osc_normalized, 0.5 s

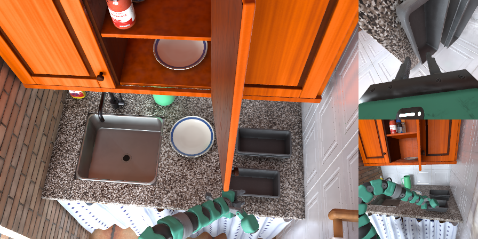R 435 -312 109, 48 -56 -67, 82 1 57, 40. Camera -39 -207 1844, 43 10 -90, 10 -99 -7

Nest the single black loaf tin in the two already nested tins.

[0.132, -0.203, -0.229, -0.001, -0.001, -0.023, 0.27]
